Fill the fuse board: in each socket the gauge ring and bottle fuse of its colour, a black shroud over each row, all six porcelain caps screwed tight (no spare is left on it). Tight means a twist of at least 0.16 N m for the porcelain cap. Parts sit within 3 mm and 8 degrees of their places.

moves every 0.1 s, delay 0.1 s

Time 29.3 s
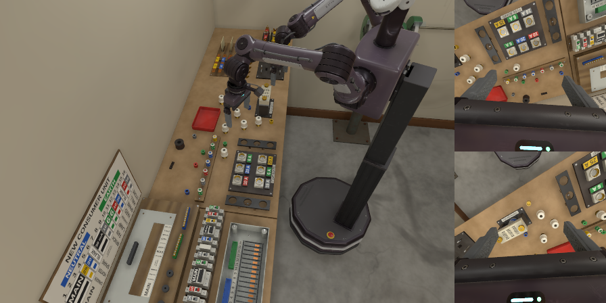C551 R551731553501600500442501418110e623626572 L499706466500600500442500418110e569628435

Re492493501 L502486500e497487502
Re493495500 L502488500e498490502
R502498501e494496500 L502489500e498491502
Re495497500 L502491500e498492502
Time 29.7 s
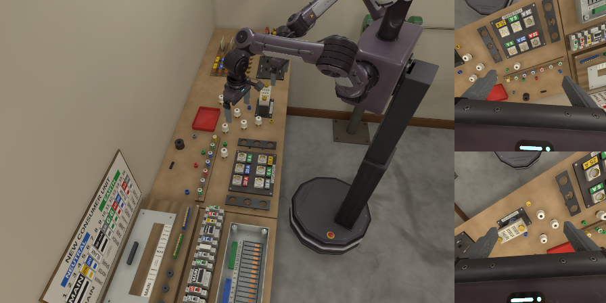C551 R551731553501600500442500418110e621623572 L499701466500600500442500418110e569624434

L503493500e497494503
L503494500
hold
hold
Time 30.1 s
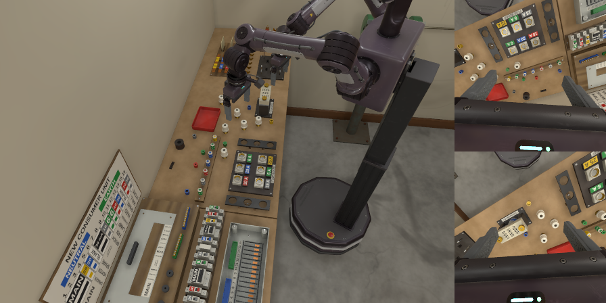C551 R551731553500600500442500418110e620622572 L499699466500600500442500418110e570621434

hold
Re496503504
Re494506510
Re493509514 L502499501
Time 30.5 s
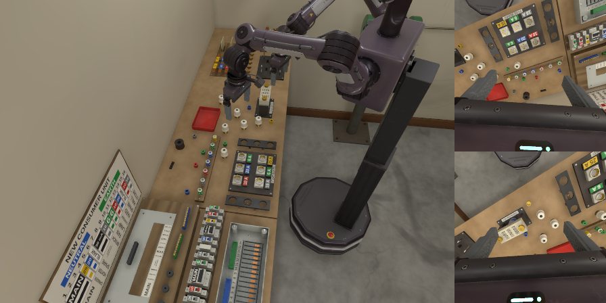C551 R551731553501600500442500418110e619622573 L499698466500600500442500418110e570621434

R501499500e493512515
Re494511512
hold
hold
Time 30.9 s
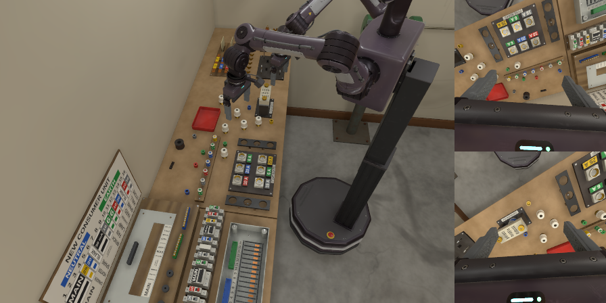C551 R550731553500600500442500418110e617626580 L499698466500600500442500418110e569621434

hold
B500500501
B502502507
B504505516
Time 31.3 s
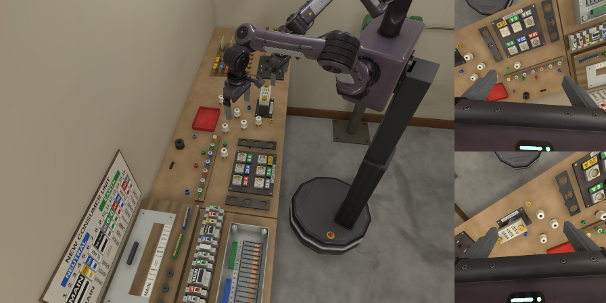C551 R550731552500600500443500418110e616626579 L500698465500600500443500418110e570621434

B507507525
B509510534
B511513543
B513515550
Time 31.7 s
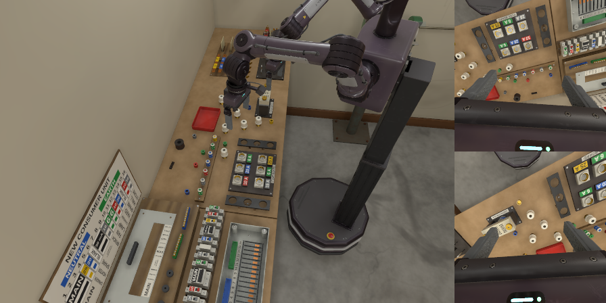C551 R542731543500600500450500414110e608626576 L499698452500600500450500413110e571621428

B514516556
B515519563
B517520568
B518522573
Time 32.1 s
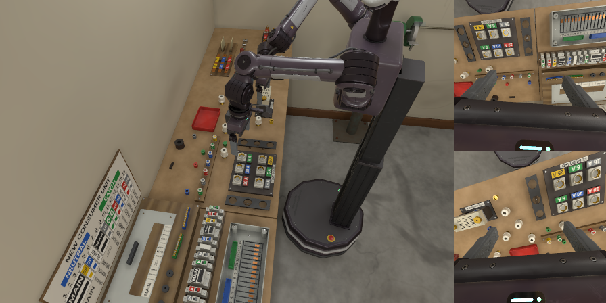C551 R527731519500600500466500406110e588626565 L501698422500600500466500406110e576621412

B518523576
B519524578
B520524580
B519524581
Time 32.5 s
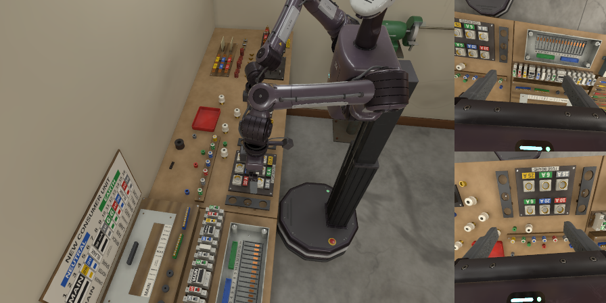C551 R514731481500600500492500400110e558626538 L515699380500600500492500400110e591621389

B519523579
B518523577
B518522574
B517521570
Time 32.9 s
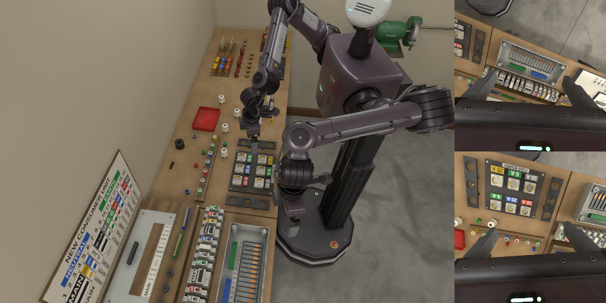C551 R512731449500600500513500401110e544626518 L533698351500600500514500401110e604621377

B516519564
B514517558
B513515552
B511512544
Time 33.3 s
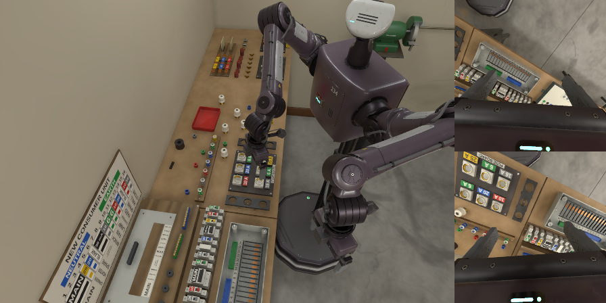C551 R515731420500600501532501405110e533626493 L555699328500600501532501405110e620621367

B509510536
B507508527
B505505518
B503502509
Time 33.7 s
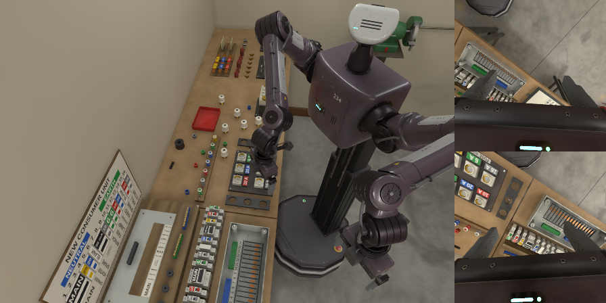C551 R519731406500600501542501409110e529626478 L568698318500600500542500409110e630621363

hold
hold
hold
hold
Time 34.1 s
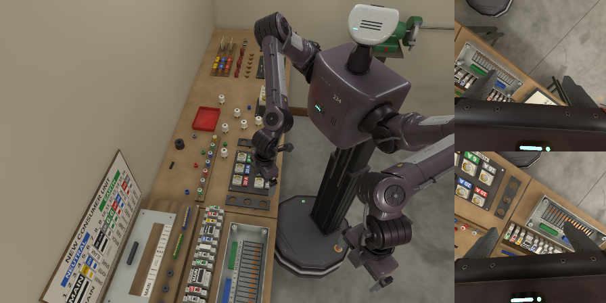C551 R519731405500600500542500409110e528626476 L569698318500600500543500409110e631621363

hold
hold
hold
hold
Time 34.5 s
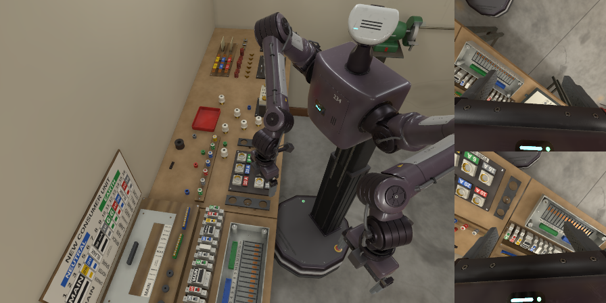C551 R519731404500600501542501409110e529626476 L569699317500600500543500410110e631621363

hold
R500501506500502500460
R499504510500506500460
R495509521500514500460
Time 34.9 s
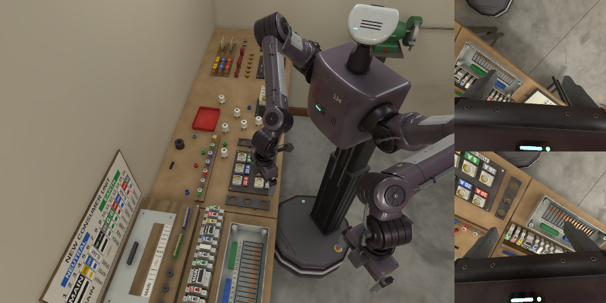C551 R519731406500600501540501408110e528626476 L569698317500600500543500409110e631621363

R490514532500523500500
R488519542500530500460
R487522546500535500460
R487522548500538500464
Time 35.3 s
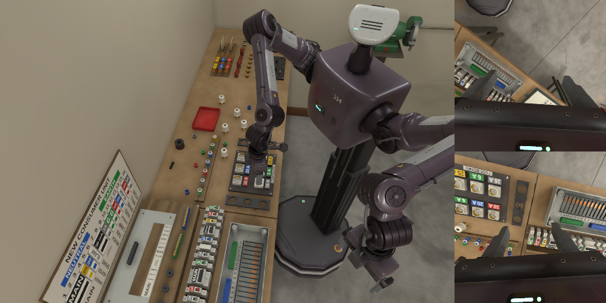C551 R514738420500600501503501400063e520628485 L569698317500600500543500410110e631621363

R487522548500540501500
R487522546500541501500
R488522546500542500500e475528541
R487522547500544500500e474537547
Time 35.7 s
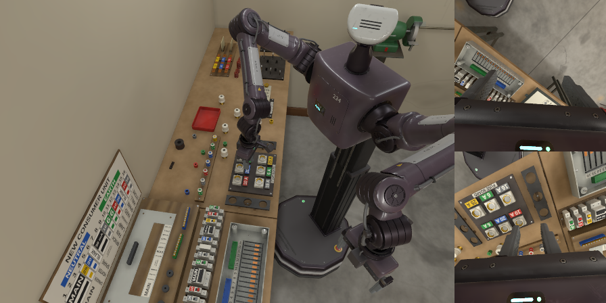C551 R507748440500600500445500417034e509634500 L569698317500600500543500409110e631621363

R486523548500545500500e480539549
R486523548500545500500e488535547
R487522547500545500500e494536546
R487521546500546501500e500534545
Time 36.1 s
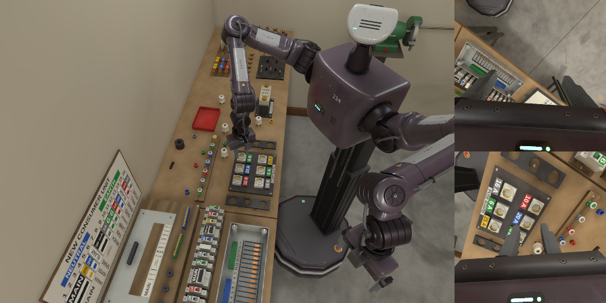C551 R501759460501600500404500470034e500650522 L569698317500600500543500409110e631621363

R488522546500546500500e506533545
R487522547500545500500e511530542
R486523547500545500500e515530540
R487523547500544500500e518527537
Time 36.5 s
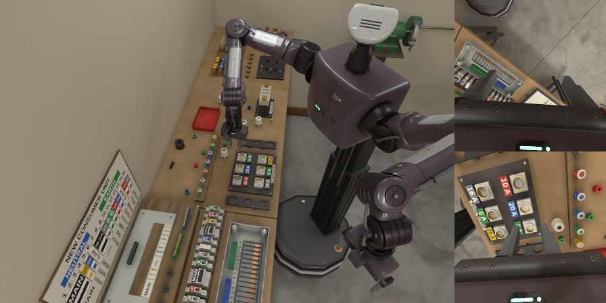C551 R494769480500600500408500539034e502664543 L569698317500600500543500410110e631621363

R487522547500543500500
R487522545500542501500
R487524545501541501500e519517524
R487526545500539500500
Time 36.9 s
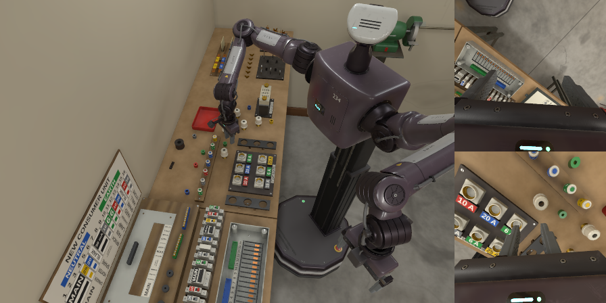C551 R488779500500600500452500588034e511674560 L569698318500600500543500410110e631621363

R488527542500537500500
R489531538500535500500
R491535531500530500500
R495536519500520501500
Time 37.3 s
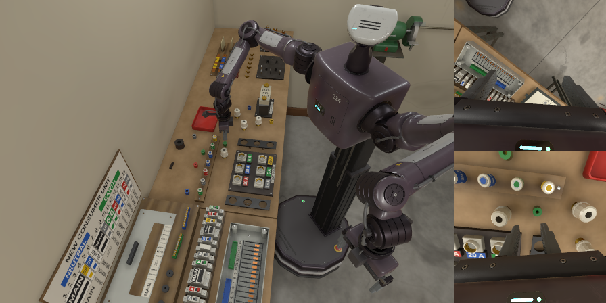C551 R481795519501600500511500599034e518681567 L569698318500600500543500410110e631621363

R499534506500509501500
R501524500
R501512499
R501504500
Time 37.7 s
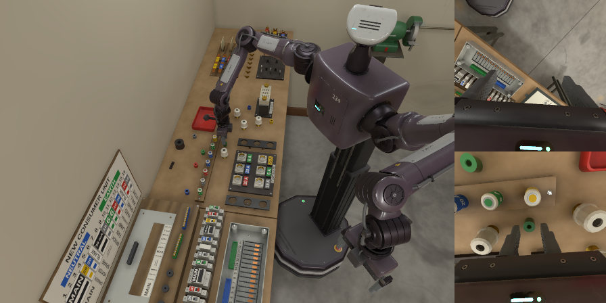C551 R481806521500600500519500598034e515684564 L569698318500600500543500410110e631621363

hold
R501499501500500500500
hold
R501500499 L501500500
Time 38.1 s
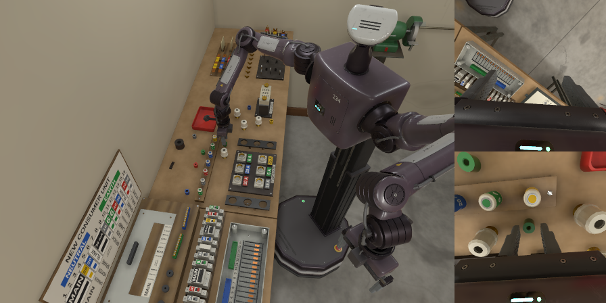C551 R481806521500600500519500598034e515685563 L569698318500600500543500410110e631621363

R502504498
R502507498500500500479
R502508499
R502507500
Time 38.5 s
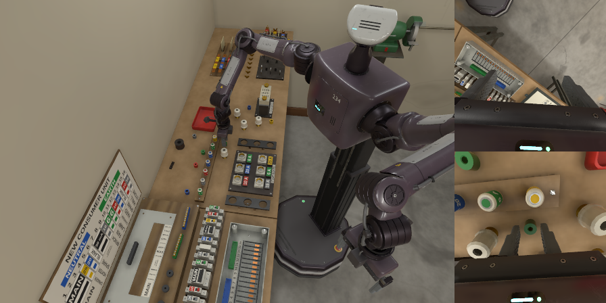C551 R481809520500600500519500598034e514685562 L569698317500600500543500410110e631621363

R501504501
R501501501
hold
R501499500500500500490
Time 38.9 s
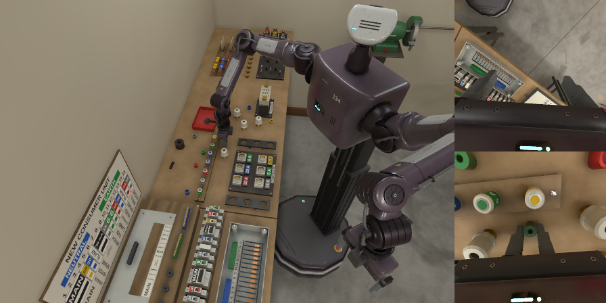C551 R481810520500600500519500598021e513686561 L569698317500600500543500410110e631621363

R501499500500500500490
R501499500500500500490
R501496500
R502491499
R508484492
R515479483
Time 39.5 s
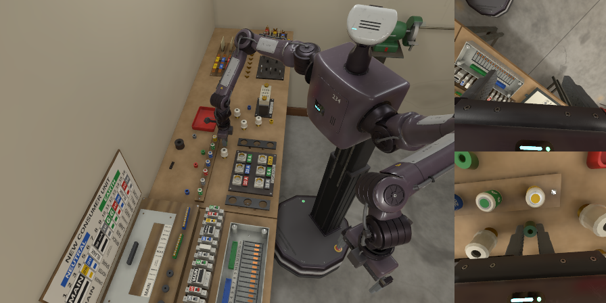C551 R481809520500600500519500598021e514686562 L569698317500600500543500410110e631621363

R522479474
R526481467
R529484464
R528487464
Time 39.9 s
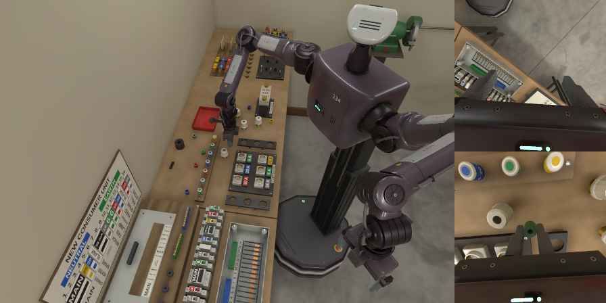C551 R490800509500600500519500598021e514684563 L569698318500600500543500410110e631621363

R526493469
R521498474
R513502485
R506505494
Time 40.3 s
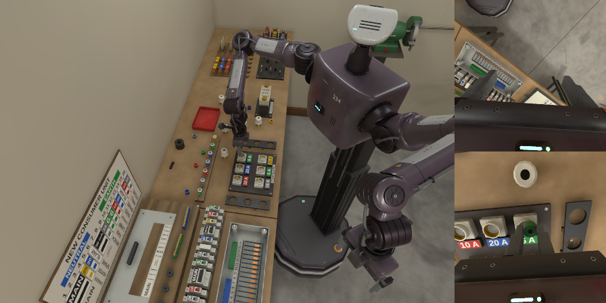C551 R501796495500600500519500598021e510685557 L569698317500600500543500410110e631621363

hold
hold
hold
hold
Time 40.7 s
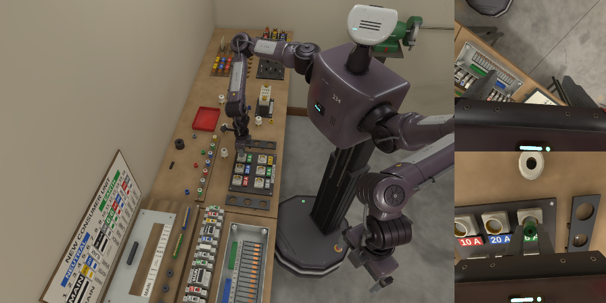C551 R503798494500600500519500598021e509686555 L569698317500600500543500410110e631621363

hold
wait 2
R501499502
hold
hold
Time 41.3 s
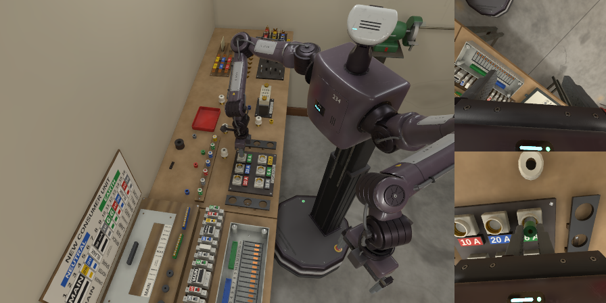C551 R503798494500600500519500598021e509686556 L569698317500600500543500410110e631621363

hold
R501502500
R500505500
R500508501
R501510501
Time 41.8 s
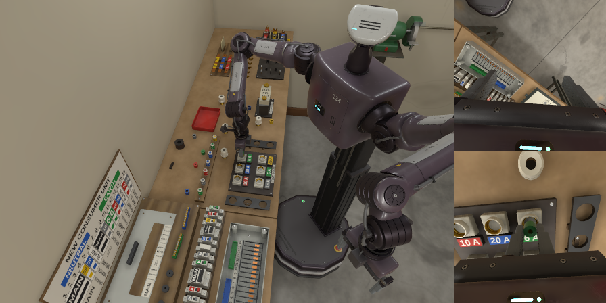C551 R503799494500600500519500598021e508687555 L569698317500600500543500410110e631621363

R502509501
R501505501
hold
hold
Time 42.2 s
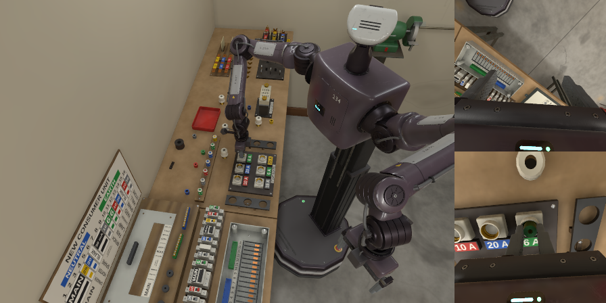C551 R503803494500600500519500598021e508688554 L569698317500600500543500410110e631621363

R501500501
hold
R501500501500500500513
hold
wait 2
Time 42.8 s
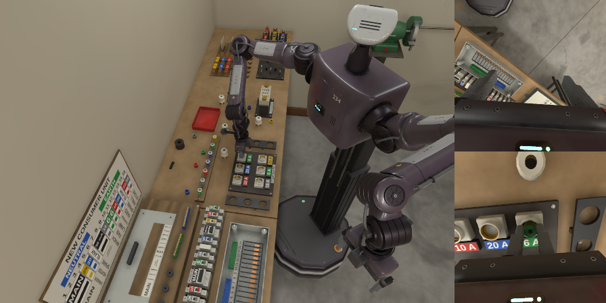C551 R503803494500600500519500598032e508688554 L569698317500600500543500410110e631621363

R501499500
R501495500
R499490500
R490485500
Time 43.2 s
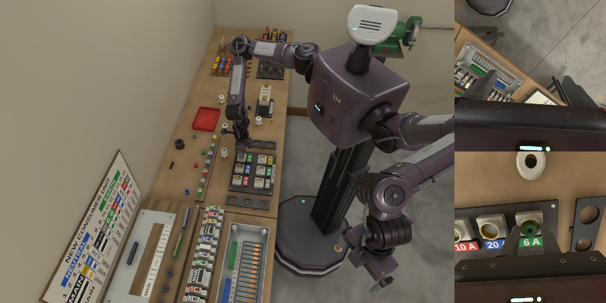C551 R503801494500600500519500598034e508688555 L569698317500600500543500410110e631621363

R479483499
R464486497
R452491496
R447495495e486496478
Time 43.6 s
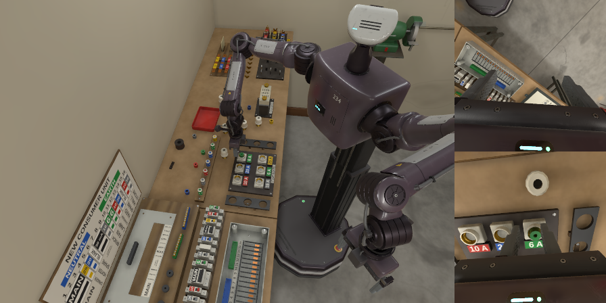C551 R493796493500600500519500598034e507686554 L570698317500600500543500410110e631621363

R446497495e484497473
R448499495
R450501496
R448505495
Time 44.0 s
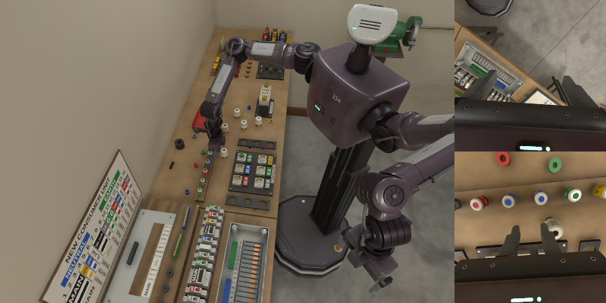C551 R469795490501600500519500598034e502685543 L569699317500600500543500409110e631621363

R449510495
R459518497500500501500
R470524498
R484520500
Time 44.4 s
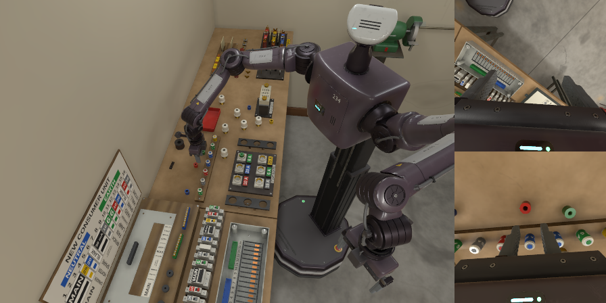C551 R448799487501600500519500598034e497690527 L569698317500600500543500410110e631621363

R495512501
hold
R502501502
hold
